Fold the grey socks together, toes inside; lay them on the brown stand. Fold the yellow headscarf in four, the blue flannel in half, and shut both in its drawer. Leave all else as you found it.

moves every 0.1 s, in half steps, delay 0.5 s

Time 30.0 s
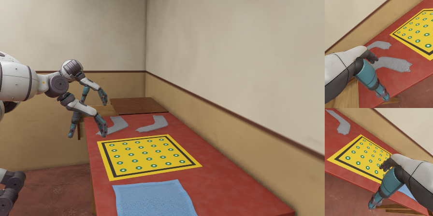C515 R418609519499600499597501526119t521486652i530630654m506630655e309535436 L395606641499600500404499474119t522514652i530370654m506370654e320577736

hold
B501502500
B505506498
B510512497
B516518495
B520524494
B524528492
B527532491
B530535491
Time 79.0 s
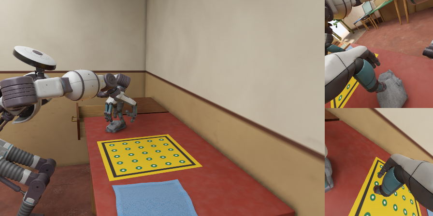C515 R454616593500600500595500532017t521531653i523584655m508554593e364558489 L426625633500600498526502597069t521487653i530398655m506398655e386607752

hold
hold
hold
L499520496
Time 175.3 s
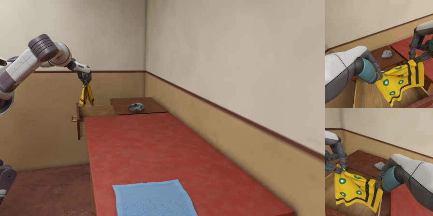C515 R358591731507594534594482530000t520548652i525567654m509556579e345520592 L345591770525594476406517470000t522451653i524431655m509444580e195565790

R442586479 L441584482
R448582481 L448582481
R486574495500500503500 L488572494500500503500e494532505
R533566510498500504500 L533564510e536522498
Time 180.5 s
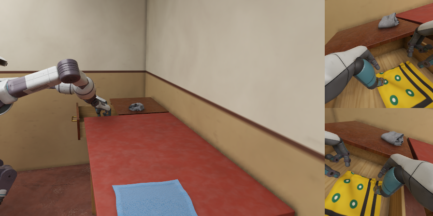C515 R386660743491595530594499533021t521530653i522587655m509555593e366552618 L373661782510595471406500467021t522471653i523413655m509446593e228599782

R486432495 L486430495
R492462499 L493464498
L498486501500500500500
R501502502
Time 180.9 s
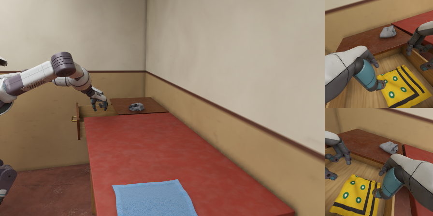C515 R380640741490595530594499533036t521519653i521596655m509555593e361541610 L366641780510595471406500467036t521480653i522403655m509446593e221588786

L500502500
hold
B500498498
B501496495
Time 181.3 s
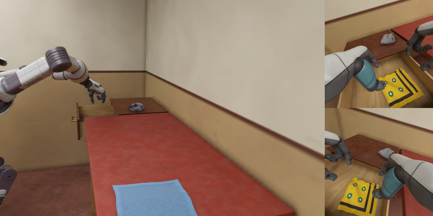C515 R376626740490595529594499533036t521519653i521597655m509555593e358535606 L363627778510595471406500467036t521481653i521403655m509446593e218581786

B502492491
B503488486
B503485482
B503482479
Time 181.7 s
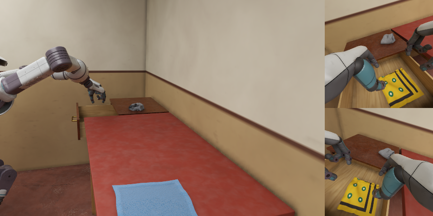C515 R377626740490595529594500533036t521519653i521597655m509555593e358535606 L363627778510595471406500467036t521481653i521403655m509446593e218581786

L502500499 B503479476
B504476472
B505473468
B505471465
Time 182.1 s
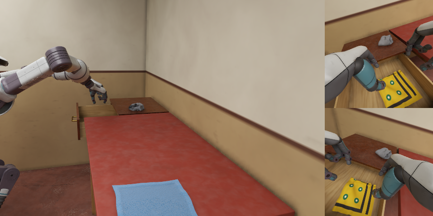C515 R382626735491595529595500531036t521519653i521597655m509555593e360535601 L369627773510595470405500469036t521481653i521403655m509446593e225581784

B505468463
B506466461
B506464459
B506463456
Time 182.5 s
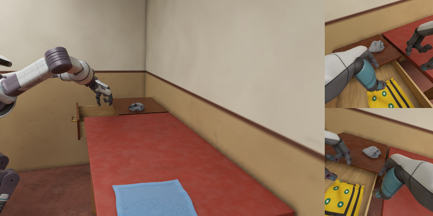C515 R397626717493595530597500524036t521519653i521597655m509555593e366535586 L387627757508595470403500476036t521481653i521403655m509446593e243581778

B506461454
B507460453
B507459452
B506459452
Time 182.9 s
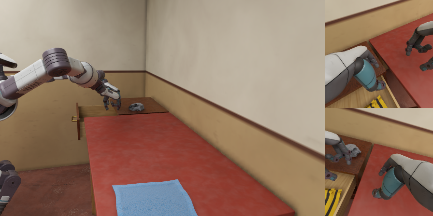C515 R417626689496595530599500514036t521519653i521597655m509555593e373535561 L412627729504595469401500486036t521481653i521403655m509446593e271581765

B506458451
B507458451
B507458451
B506459452
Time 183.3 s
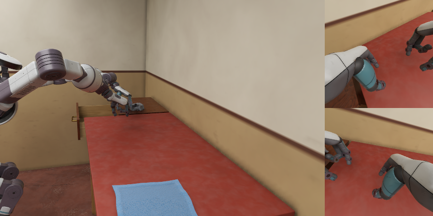C515 R438626651500595531600500501036t521519653i521597655m509555593e377535531 L438627692500595469400500499036t521481653i521403655m509446593e303581746

B506460454
B506462455
R498498501500500500500 B506463456
B506464458
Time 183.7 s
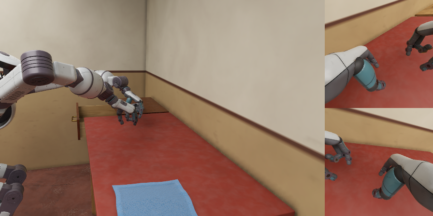C515 R455626608504595531599500487036t521519653i521597655m509555593e378535497 L460627648496595469401500513036t521481653i521403655m509446593e335581721

B506466460
B506468463
B505471465
B505473469
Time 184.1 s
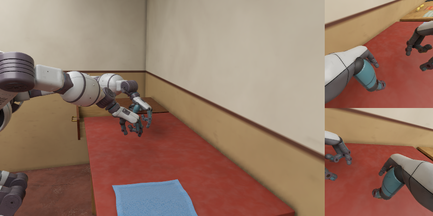C515 R465626564508595530596500474036t521519653i521597655m509555593e374535465 L476627604492595470404500526036t521481653i521403655m509446593e361581692

B504476472
B504479476
B503482479
B503485482
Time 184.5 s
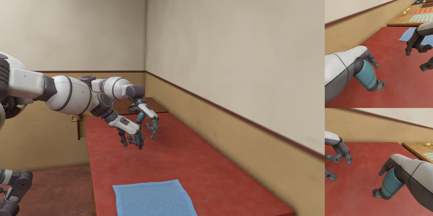C515 R470626526512595529593500463036t521519653i521597655m509555593e367535438 L485627564488595472407500537036t521481653i521403655m509446593e381581665

B502489486
B501492490
B501495495
hold
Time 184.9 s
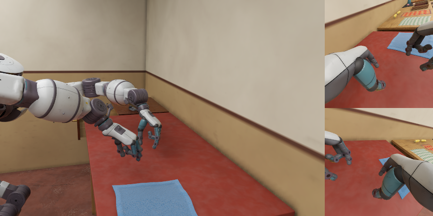C515 R470626499514595528589500455036t521519653i521597655m509555593e360535419 L488627535486595473411500545036t521481653i521403655m509446593e393581645

hold
hold
hold
hold
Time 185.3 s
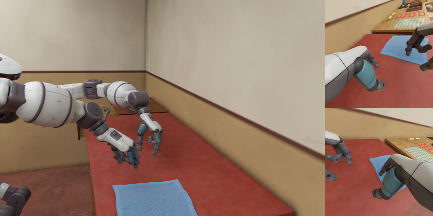C515 R469626485515595527587500451036t521519653i521597655m509555593e356535410 L489627520485595473413500549036t521481653i521403655m509446593e398581634

hold
hold
hold
R517500472497490500500 L500500480502490499500
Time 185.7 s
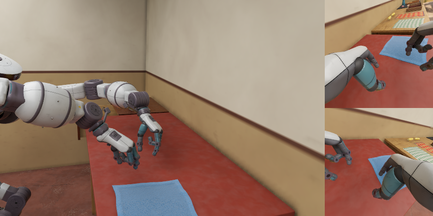C515 R469626484515595527587500451036t521519653i521597655m509555593e356535409 L489627519485595473413500549036t521481653i521403655m509446593e399581633

R534502445496480501500 L502502459504480499500
R546504418496474501500 L502502439506474501500
R552506409496472501500 L504504432507470500500e509456436
R556504408494470499500 L504504432506468498500e510458427
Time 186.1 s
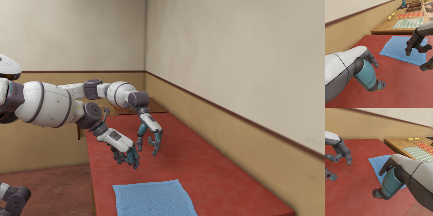C515 R469626484515595527587500451036t521519653i521597655m509555593e356535409 L489627519485595473413500549036t521481653i521403655m509446593e399581633

R556502411494468499500 L502502433506468498500e506460425
R554502409494468499500 L504504435507468500500e505464416
R553504408494468499500 L504504432509468498500
R555504406492470499500 L503506430509468498500
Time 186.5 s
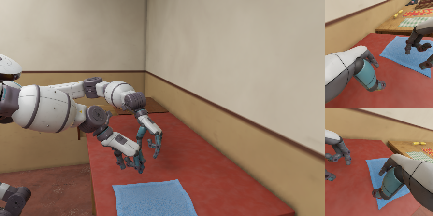C515 R476626472511596526593499464036t521519653i521597655m509555593e354539406 L490627511488596473407499536036t521481653i521403655m509446593e400577628

R554504409492470499500 L504504432506468498500
R554504412493468500500 L504502435506468498500e501506404
R552504413493468500500 L502504436507470500500e502530403
R550506420494472499500 L502506439507472500500e500542410
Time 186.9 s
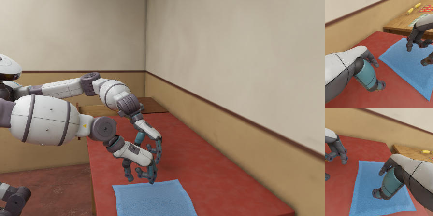C515 R487627454504597524599500486036t521519653i521597655m509555593e355548401 L491628497495597476401498514036t521481653i521403655m509446593e402569612

R542504433494476499500 L504504449506476498500e497538420
R523504460496486498500 L503504470504486499500e496522448
R508496487 L499498488502494499500e497506480
hold
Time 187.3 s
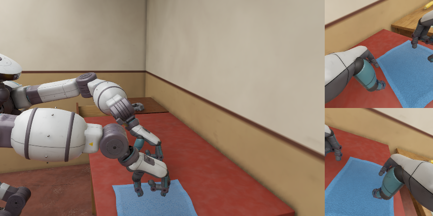C515 R497628435498598520600500509036t521519653i521597655m509555593e360560399 L492628484501598479400499491036t522481653i521403655m509446593e402567593

hold
R499520498498500501500 L502522499e504524502
R499542496498500504500 L502542496e508550501
R498554494 L501554494e508562501
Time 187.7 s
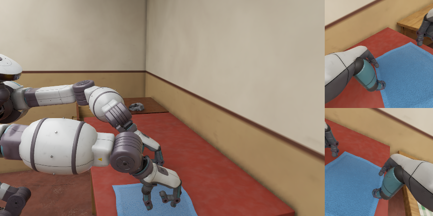C515 R505629424496598518597500523036t521519653i521597655m509555593e369568404 L493629475503598483403499477036t522481653i521403655m509446593e402574577

R499550496500500503500 L500548497e507556500
R496538498 L497538500
R498526501 L497528500
R498520501 L500520500
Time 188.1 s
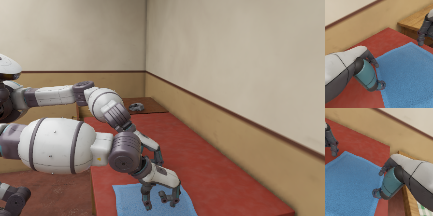C515 R504630423496599517597500523036t521519653i521597655m509555593e369568403 L492631475504598483403500477036t522481653i521403655m509446593e402576576

R500518500 L500518500
R500512500 L500514500
hold
hold
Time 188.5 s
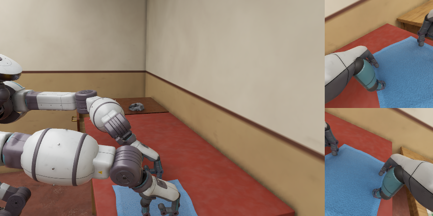C515 R504640423494598516597502523036t521519653i521597655m509555593e370572403 L492641474504598483403500477036t522481653i521403655m509446593e403587577

Rt500502501i500498500 L503510500501500504500t500498500i500502500
R503508500500500503500t501505500i501496500m500500499 Lt500495500i500504500
R504508499t501513499i501488499m500500496 Lt500487499i501512499m500500497
R504508499500500503500t502522496i503479496 L502510499500500503500t501479497i502520497m500501496
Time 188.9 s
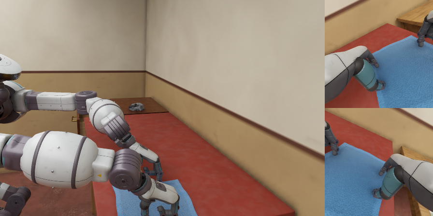C515 R503642423495599516597502523037t521519653i521597655m509555593e370573403 L492642474505598483403501477036t522481653i522403655m509446593e403588577

Rt501524495i503476495m500500496 L502510499t501477495i503524495m500501496
Rt501519496i503481496m500500496 L502508499t501480495i503520495m500500496
R502504499t500510498i501491499m500500496 Lt500490498i501510498m500500496
R503502500t500502501i500499501m500500496 Lt500498501i500501501m500500496
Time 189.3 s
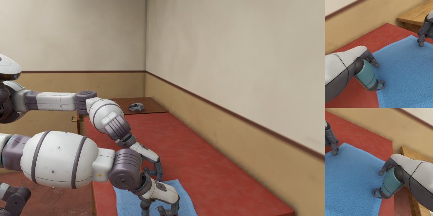C515 R504642423494598516597502523034t521521653i522596655m509555592e370573403 L492642474504599483403500477033t522478653i522404655m509446593e403588577

Rt499499501i499502501m500500496 L503502500t499501502i499498502m500500496
R503502500500500503500t499498501i499502501 Lt499503502i499497502m500500496
Rt499496502i499504502m500500501 Li499497502m500500496
R503504500t499491503i499509503m500500510 L503504500t499503502i499497502
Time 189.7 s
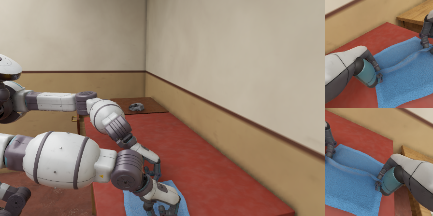C515 R504642423493598516597503523000t523545649i525571651m509555587e371573404 L493643474503599483403499477000t523454649i525429650m509446587e403589577

Rt499491503 Lt499504501i499496501m500500502
R503506500t499495502i499506502 L503506500t499507502i499494502m500499512
Rt500501500i499502501 L504506502500500503500
R503508500t500508498i500495499m500500499 L506506501t499503502
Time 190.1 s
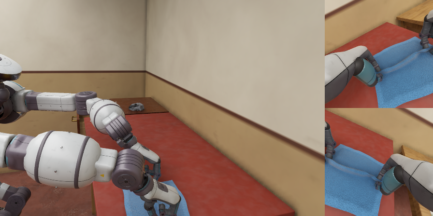C515 R504642423492598516597504523000t522544650i524573652m509555582e372573404 L493643474503598483403499477000t522455651i524427652m509446582e403589576

Rt502516496i502488497m500499496 Lt500502501
R504508499t502522493i503481493 Lt501492498i501505499m500500499
Ri503484494m500500496 L503508500t501484495i502513496m500501496
Rt501514495i502488496m500500496 Lt501483495i502514496
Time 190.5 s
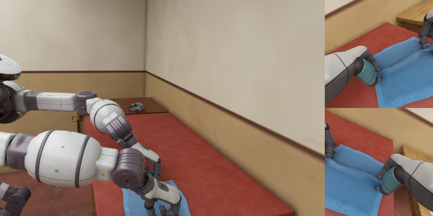C515 R504642423492598516597504523009t521537653i524578654m509555592e372573405 L493642474503598483403499477003t522459652i524425654m509446588e403589576

Rt501512496i502490497m500500496 Lt500490497i501508497m500500496
Rt500511497i501491497m500500496 Lt500492498i501506498m500500496
Rt500509498i501493498m500500496 Lt500493498m500500496
Rm500500496 Lt500492498i501507498m500500496
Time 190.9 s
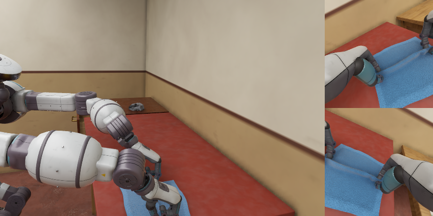C515 R505642423492598516597504523000t522547651i525571652m509554589e372574405 L493642475502598483403498477001t522457652i524426654m509445592e403589576

Ri501492498m500500497 Lm500500496
Rm500501497 Li501508498m500500496
Lt500491498m500500497
Rt500510497i501491497m500501499 Lt500491497m500499497
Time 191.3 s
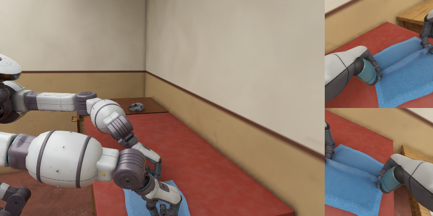C515 R505642423492598516597504523000t522548651i525571653m509554584e373574405 L493642475502598483403498477000t522453651i525430653m509446586e403589576

Li501509497
Lt501490497m500499499
R500504500
R500494500 L503494500
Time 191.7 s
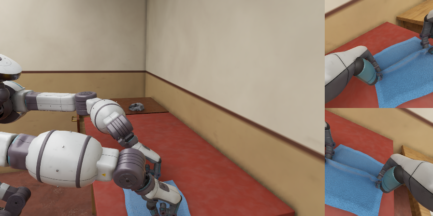C515 R505642423492598516597504523000t522548652i524571653m509555579e373573405 L493642475502598483403498477000t522453652i525430653m509446581e403589576

R502482499 L503482500
R502470499 L500470500
R500460500500500497500 L497462500500500497500
R498454501501500494500 L498456501
R498454501502500493500 L500456500500500497500e497472500
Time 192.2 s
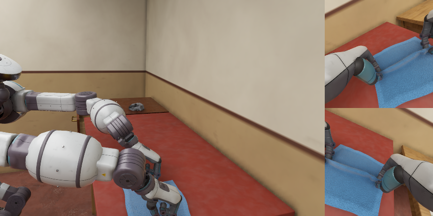C515 R505642423492598516597504523000t522548652i524571653m509556579e373573405 L493642475502598483403498477000t522453652i525430653m509445579e403589576

R498470501 L500470500
L500488500
R502502499500500500500
R502502499
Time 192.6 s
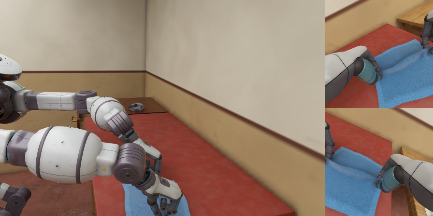C515 R505637423493598516597504523000t522548652i524571653m509556579e372571405 L493637474502598483403498477000t522452652i524430653m509444579e403586576

hold
hold
R500500500
hold
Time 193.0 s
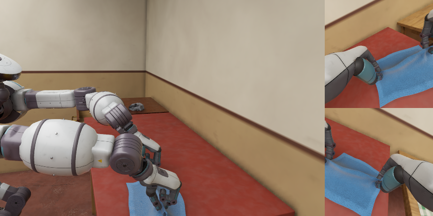C515 R505630423496598517597500523000t522548652i524571653m509556579e370569404 L493631475504598483403500477000t522452652i524430653m509444579e403582576

hold
hold
R489480506502504489500 L495480504503504488500
R478456514503508478500 L493458510505508476500
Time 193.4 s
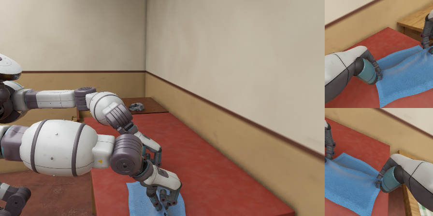C515 R505630423496598517597500523000t522548652i524571653m509556579e370569404 L493631475504598483403500477000t522452652i524430653m509444579e403583576

R460432527505514474500 L485436524504514475500
R448424541504518479500 L482428536503518480500e502458573
R443430550503520488500 L485430546502522489500e500460580
R442436553502522496500 L487436552499524496500i502510497e498466584
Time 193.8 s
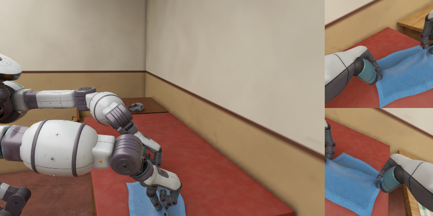C515 R505630423496598517597500523000t522548652i524571653m509556579e370569404 L493631475504598483403500477000t522452652i524430653m509444579e403583576

R439446556502524499500 L486444555499526498500
R434454559501526502500e451456492 L483452558500528500500
R428464564501528502500e455462494 L482464559500530503500
R428476567501530502500e464464499 L482476559498530501500i501511497
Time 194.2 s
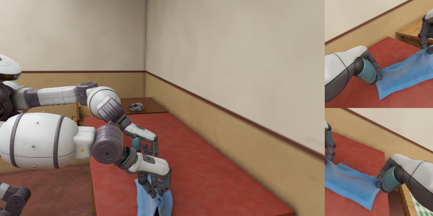C515 R499619428513597519598485513000t522548652i524571653m509556579e355563394 L492620479518597485402516486000t523452652i524429654m509444579e403576587

R427490570501530502500e474468502 L483490560498530501500t499490497
R428496571500530503500e482468506 L483496558500532500500
R428500571500530503500e495468514 L482498556501532502500t500488496i502511496
R430502573500532503500 L481502554500530503500
